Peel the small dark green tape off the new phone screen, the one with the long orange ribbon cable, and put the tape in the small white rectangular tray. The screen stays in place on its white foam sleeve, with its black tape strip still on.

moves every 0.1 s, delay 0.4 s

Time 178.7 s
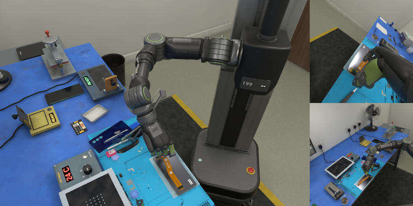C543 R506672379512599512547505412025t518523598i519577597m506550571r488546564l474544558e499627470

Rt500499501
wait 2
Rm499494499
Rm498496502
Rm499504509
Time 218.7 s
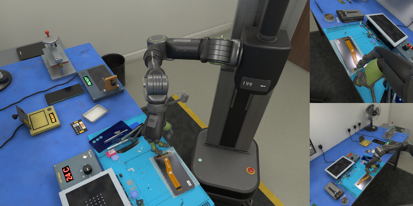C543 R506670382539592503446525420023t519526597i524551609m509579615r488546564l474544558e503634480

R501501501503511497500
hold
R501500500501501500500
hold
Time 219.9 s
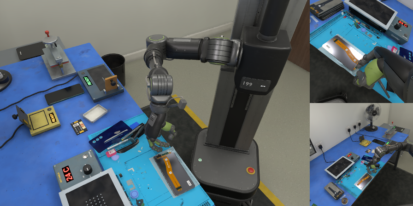C543 R508670383549587495425540447023t519526597i524551609m509579615r488546564l474544558e502632478

R500504502
R500503502
R500503501
hold
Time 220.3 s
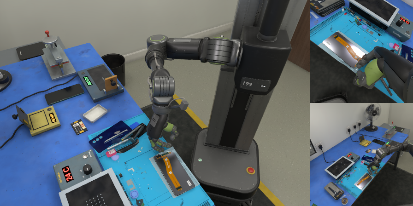C543 R509673385549587495425540447023t519526597i524551609m509579615r488546564l474544558e503634480

hold
hold
hold
R501501501
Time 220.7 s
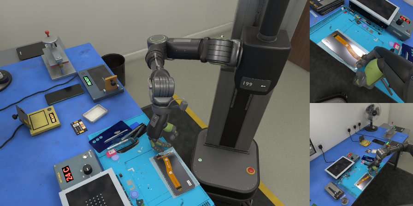C543 R509674385549587495425540447023t519526597i524551609m509579615r488546564l474544558e503634481

R500500502
R500498502
R500494501
R500490500
R499488499
R499489498
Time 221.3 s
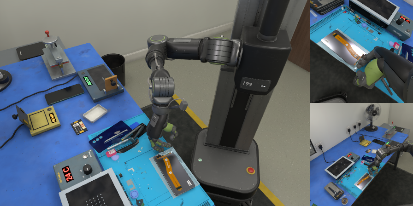C543 R509674386549587495425540447023t519526597i524551609m509579615r488546564l474544558e503634481

R500493498
hold
hold
hold
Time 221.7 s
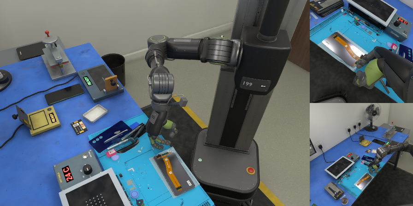C543 R508670386549587495425540447023t519526597i524551609m509579615r488546564l474544558e503634481

Rt500505500i498522503m496476483
Rt500510500i495532494m497471459
Rt500505500i495527488m498478458
Rt500505499i496514487
Ri499500493
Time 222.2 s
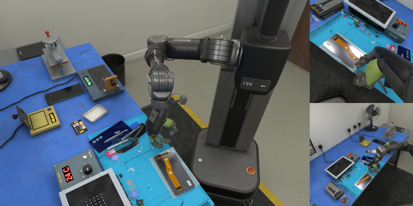C543 R508668386549587495425540447023t519526597i524551609m509579615r488546564l474544558e503634480

Ri500493498
Ri501489499
Rt500499500i501491499
Rt500505498i500498499m500500499r500500499
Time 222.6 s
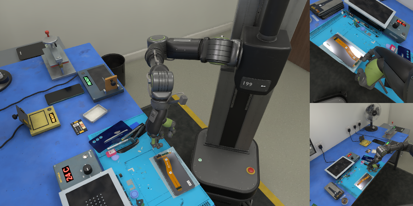C543 R508668386549587495425540447015t519533598i520579600m506550573r488546564l474544558e503634480

Rt500497500i500499500m501500500
Rt500500501i501496500
Rt501500499i501495499m500500499
Rt502511493i502487495m500500498r500500498l500500498
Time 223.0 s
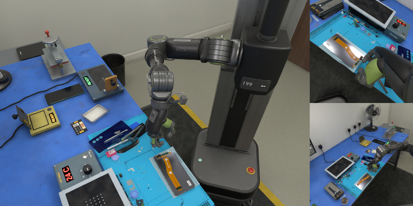C543 R508668386549587495425540447009t519535597i520570597m506550571r488546564l474544558e503634480

Rt500499500i500499500m499500500r500500501l500500501
Rt500505498i501494498m500500499r500500499l500500499
Rt499495504i499505503m500500501r500500501l500500501
Ri499504502m500500501
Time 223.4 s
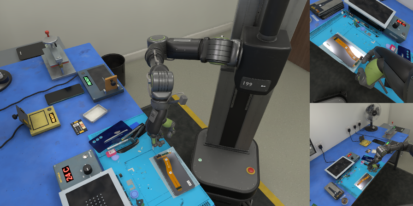C543 R508668386549587495425540447007t519535597i521567597m507550570r488546563l474544558e503634480

hold
hold
hold
Rt500497500i500502500
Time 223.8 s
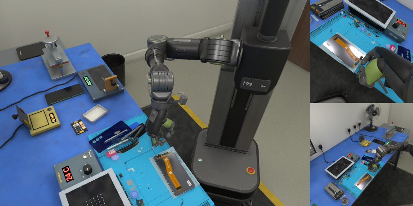C543 R508668386549587495425540447000t519540595i522561595m506550569r488546563l474544557e503634480

Rt500492500i499507500
Rt500489501i499510500
hold
hold
Rt500498499
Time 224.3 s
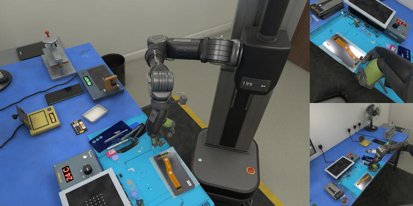C543 R508668386549587495425540447006t519536597i521566597m506550571r488546563l474544558e503634480

Rt500499499
hold
hold
Rt500505505
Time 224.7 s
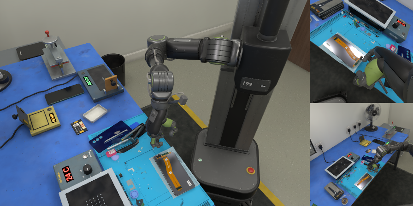C543 R508668386549587495425540447021t519525598i520576597m506550571r488546563l474544558e503634480

Rt502517504
Rt502514506
Rt504521499
Rt505526490
Rt505527487
Rt505525486
Rt505521486
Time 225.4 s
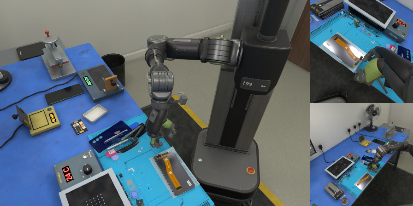C543 R508668386549587495425540447011t520536602i520576597m506550571r488546563l474544558e503634480

Rt504519486
Rt503517487
Rt502514489
Rt502510491
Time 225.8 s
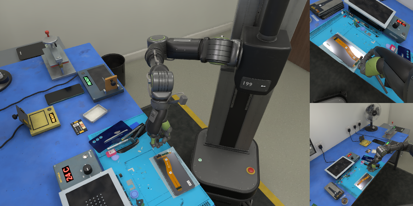C543 R508668386549587495425540447000t525563593i520577597m506550571r488546563l474544558e503634480

hold
Rt501507492
hold
hold
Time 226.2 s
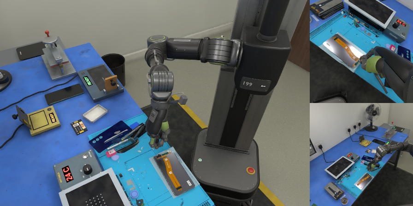C543 R508668386549587495425540447000t528575590i519583598m506550571r488546563l474544558e503634480

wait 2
R501501499499496501500t496486507i501490500
R501501498497493502500t492464513
R500501498496489502500t489451513
R500501498495487503500t491460510
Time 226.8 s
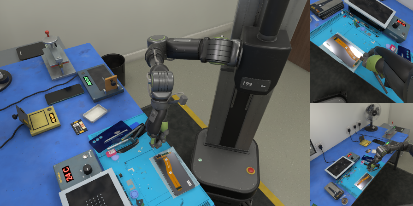C543 R508668386549587495425540447000t529581585i519580598m506550571r488546563l474544558e503634480

R501502498495485503500
R501502498495485503500t497489501
R501502498495485503500
R501502498495485504500
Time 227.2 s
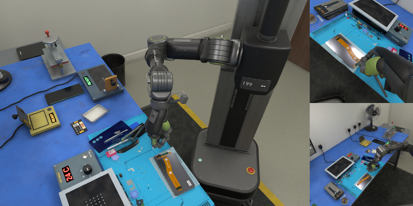C543 R508669385548588497430536439000t525559590i520572599m506550571r488546563l474544558e503634481

R501503497494485504500t500499500
R500503497494486503500
R500504498495486503500
R501504498495485503500
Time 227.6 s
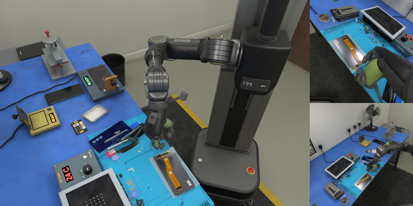C543 R508669385544590501443529423012t519532598i520570598m506550571r488546563l474544558e504635482

R501504498495485504500
R501503498495486504500
R501504498495486503500
R501504498495485503500
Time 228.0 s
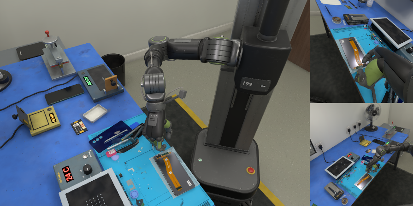C543 R508670384539592503459520411012t518531597i520570598m506550571r488546563l474544558e504636483

R501504498494485503500
R501505498494485503500
R501506498495485503500
R500505498495485504500
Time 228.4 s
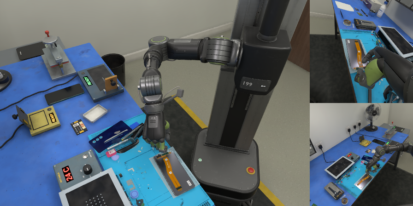C543 R508671383534594504477512403012t518531597i520570598m506550571r488546563l474544558e504637483

R501505498495486504500
R501506499495486503500
R501506499495485503500
R500507498495485503500
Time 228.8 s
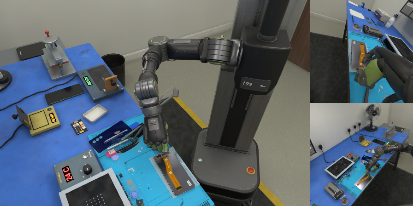C543 R508673382529596503498504400012t518531597i520570598m506550571r488546563l474544558e504637482

R500506498495486503500
R501506498495488503500
R501505499496490503500
R501504499497492502500
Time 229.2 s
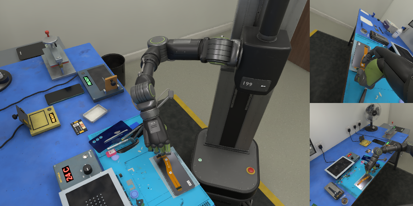C543 R508675382523597502519497402012t518531597i520570598m506550571r488546563l474544558e503636481

hold
hold
hold
R502505501502498501500
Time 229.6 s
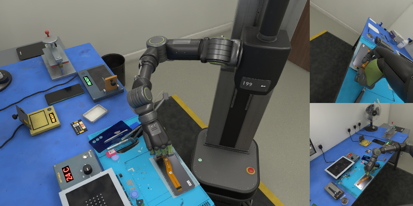C543 R507677381519598499536492407012t518531597i520570598m506550571r488546563l474544558e502635479

R502509502503496501500
R502510502502497501500
R502507500
R502505500
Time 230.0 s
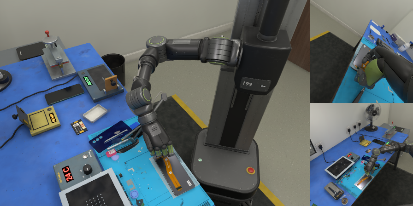C543 R507678381518598499540491409012t518531597i520570598m506550571r488546563l474544558e502635478

R501504500
hold
hold
hold
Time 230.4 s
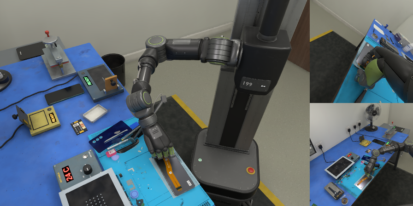C543 R508681381517598502543494410012t518531597i520570598m506550571r488546563l474544558e502634477

R501501499
R501502499501499501500
hold
R501502500501500501500
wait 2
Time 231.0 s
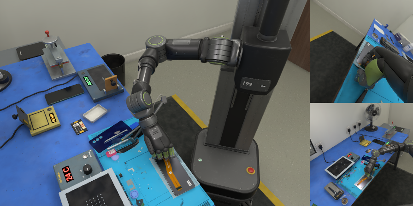C543 R508681381517598502543494410012t518531597i520570598m506550571r488546563l474544558e502634477

hold
Rt500505500i501495499
hold
Ri501495499
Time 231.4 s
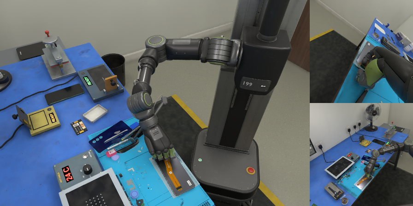C543 R508682381516599503543496410012t518531597i520570598m506550571r488546563l474544558e501633476

Ri500496500
Ri500497500
Rt500501500
Rt500502500
Rt500501500
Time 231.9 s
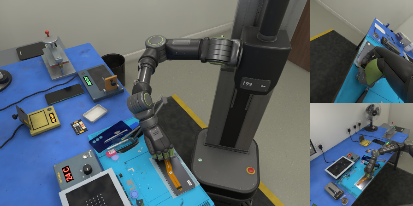C543 R508682381516599503543496410006t518536598i521565597m506550571r488546563l474544558e501633476

Rt500502498i500497498m500500499
Rt501504497i501495498m500500497r500500498l500500498
Rt500502500i500501500m500500501r500500501l501500500
Rm500500501r500500501l500500501
Rt499501501l500500501
hold
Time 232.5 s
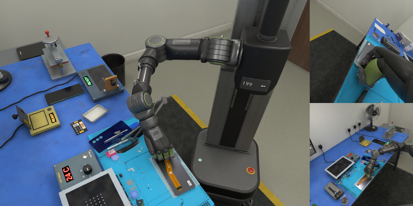C543 R508682381516599503543496410003t519537598i521562597m506550570r488546563l474544558e501633476

Rt500497500i500503501
R501501499t500495500i499504501
Rt500494500
R500501499t500497500
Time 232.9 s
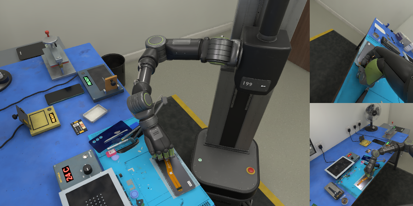C543 R508682381516599503543496410001t518539598i522563596m506550570r488546564l474544558e501633476

hold
Ri500501500
hold
hold
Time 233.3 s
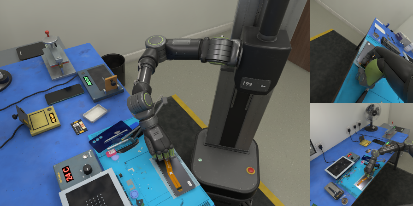C543 R508682381516599503543496410008t518534598i521566597m506550570r488546564l474544558e501633476

Ri500501500
R501502499
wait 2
R501502500501500500500
Rt500505500i500496500
R501502499502500501500
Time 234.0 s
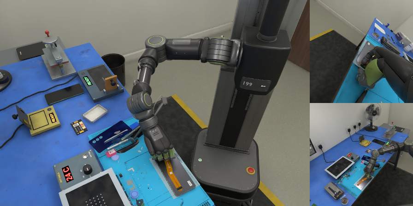C543 R508682381516599503543496410009t518533598i521567597m506550570r488546564l474544558e501633476

Ri500496500
Rt500499499i500499500
Rt501502498i501498499m500500499r500500499l500500499
R501502500t501503497i501497498m500500497r500500497l500500498
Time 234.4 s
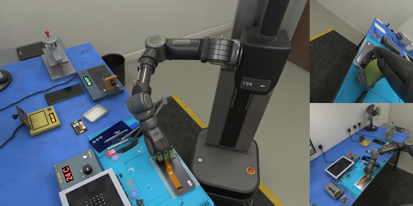C543 R508682381516599504543496410006t518535598i521566597m506550570r488546564l474544558e501632476

Rl501500498
Rt501504498i500497499m500500497l501500498
Ri500498500m500500497r500500498l501500498
Rt500502500i500500501r500500498l500500498
Rt500502500i500500501r500500498
